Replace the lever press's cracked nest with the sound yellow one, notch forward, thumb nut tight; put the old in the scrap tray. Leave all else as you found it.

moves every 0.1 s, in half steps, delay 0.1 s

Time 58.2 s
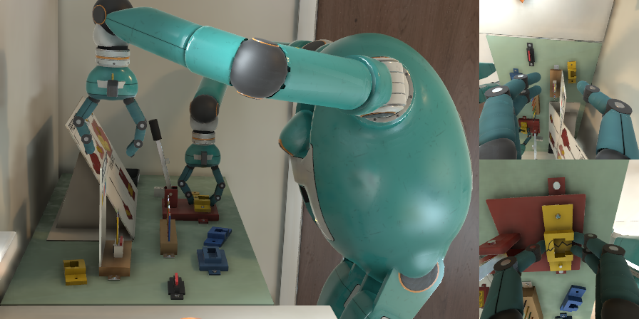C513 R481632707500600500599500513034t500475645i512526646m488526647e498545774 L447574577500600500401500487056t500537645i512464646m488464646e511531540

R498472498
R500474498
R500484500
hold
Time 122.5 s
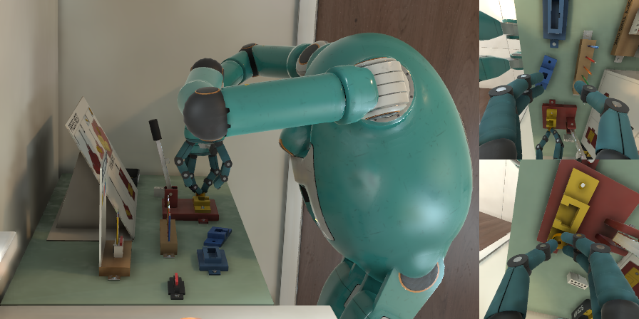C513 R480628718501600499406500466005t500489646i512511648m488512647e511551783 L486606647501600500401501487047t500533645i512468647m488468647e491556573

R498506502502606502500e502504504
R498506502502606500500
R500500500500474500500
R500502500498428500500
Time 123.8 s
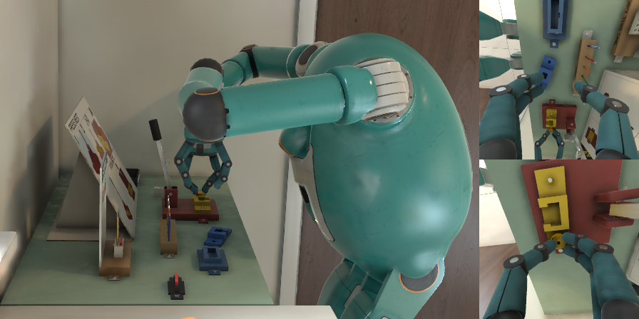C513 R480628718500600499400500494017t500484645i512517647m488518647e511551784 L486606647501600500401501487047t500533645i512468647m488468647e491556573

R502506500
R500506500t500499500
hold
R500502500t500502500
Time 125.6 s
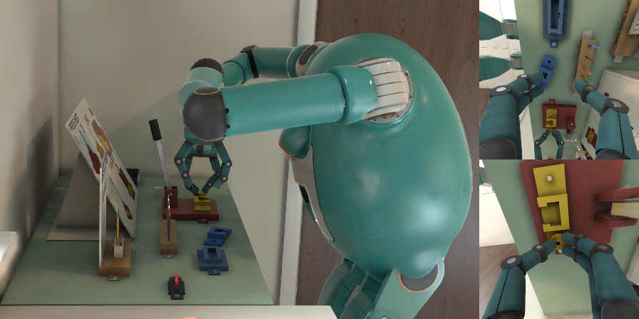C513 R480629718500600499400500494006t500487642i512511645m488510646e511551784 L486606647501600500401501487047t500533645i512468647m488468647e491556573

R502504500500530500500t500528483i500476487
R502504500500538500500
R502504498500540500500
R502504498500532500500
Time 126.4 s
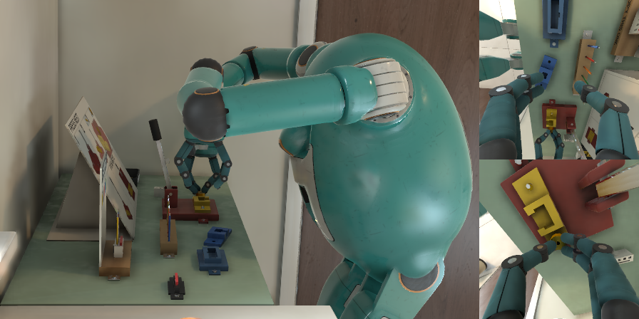C513 R480629718499600499405500530006t500487643i512511645m488510646e512552784 L486606647501600500401501487047t500533645i512468647m488468647e491556573

hold
hold
hold
hold
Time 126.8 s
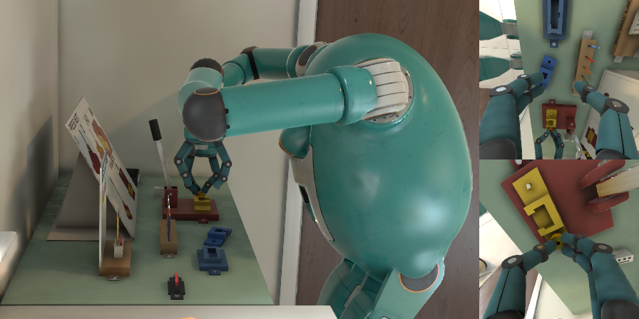C513 R480629718500600499404500528006t500487643i512511645m488510646e512552784 L486606647501600500401501487047t500533645i512468647m488468647e491556573

Rt500527484i500477488m500476487
Rt500515492i500488494m500488493
Rt500496500i500506499m500506499
Rt500485503i500517501m500517501
Rt500482503i500519502m500519502
R500500500t500481504i500514502m500514502
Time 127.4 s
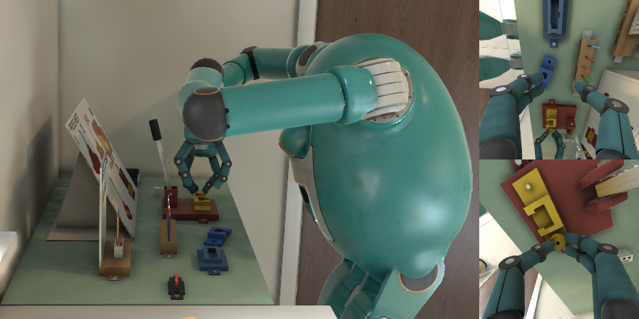C513 R480629718500600499404500527030t500476645i512523646m488523646e512552784 L486606647501600500401501487047t500533645i512468647m488468647e491556573

Rt500492501i500505500m500505500
Rt500499500i500501500m500501500
Rt500503500
Rt500503500
R500492500
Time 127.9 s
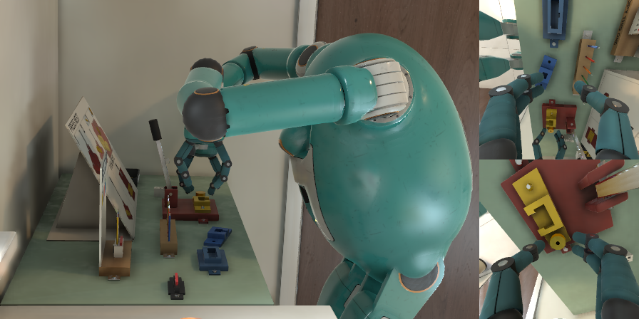C513 R480629718500600499404500527041t500470646i512528646m488528647e512552784 L486606647501600500401501487047t500533645i512468647m488468647e491556573

R500472500
R502450502
R505430510
R512422523
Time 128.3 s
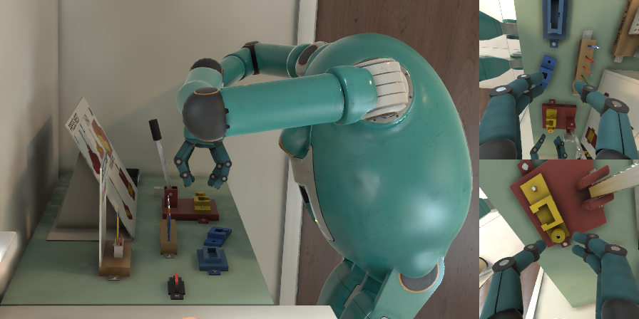C513 R480619719499600499404499527040t500471646i512528647m488528647e514545785 L486606647501600500401501487047t500533645i512468647m488468647e491556573

R522432538
R529450549
R532470553
R529484549
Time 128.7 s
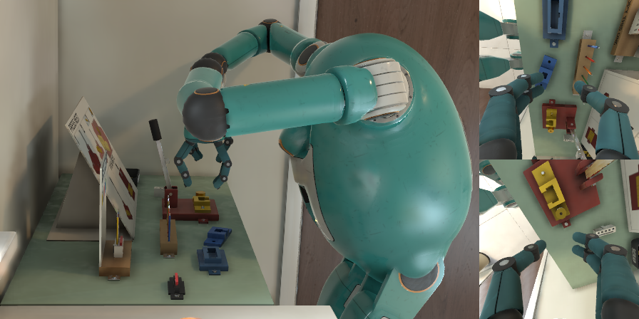C513 R486607729499600500404499527040t500471646i512528647m488528647e527528789 L486606647501600500401501487047t500533645i512468647m488468647e491556573

R527494541
R519498532
R510500517
hold
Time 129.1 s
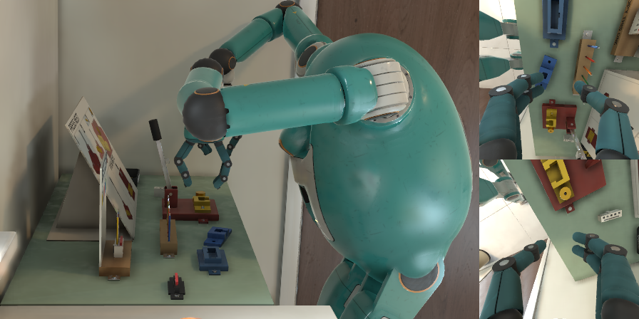C513 R490606736499600500404499527040t500471646i512528647m488528647e535518788 L486606647501600500401501487047t500533645i512468647m488468647e491556573

hold
hold
hold
hold
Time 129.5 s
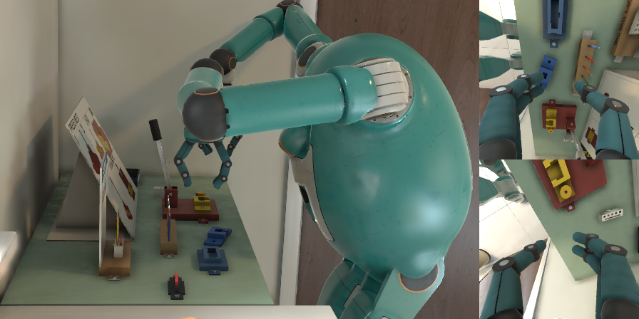C513 R490606736499600500404500527040t500471646i512528647m488528647e535518788 L486606647501600500401501487047t500533645i512468647m488468647e491556573

hold
hold
hold
hold
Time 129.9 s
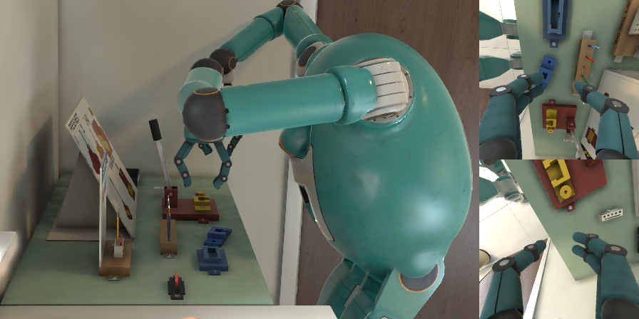C513 R490606736499600500404500527040t500471646i512528647m488528647e535518788 L486606647501600500401501487047t500533645i512468647m488468647e491556573

done
